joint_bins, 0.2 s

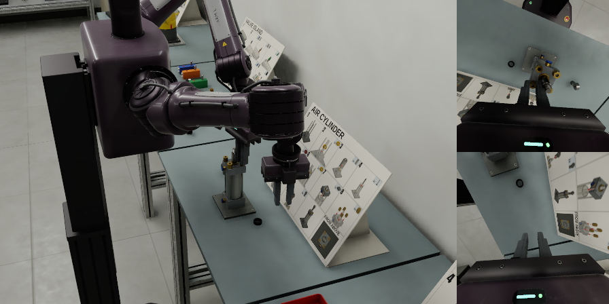R joints 121 56 -131 128 -69 5 76, 371 -238 173, 0 0 -100, 98 -17 0, 19. L joints 134 -7 -131 117 -32 21 -137, 339 -24 174, -1 0 -100, -24 97 0, 12. Torso joints 827. Base. Camera -108 -1211 966, 28 81 -52, 95 -32 0

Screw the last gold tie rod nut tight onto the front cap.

128 128 128 128 128 128 128 45 133 124 124 129 136 129 84 0 128 128 128 128
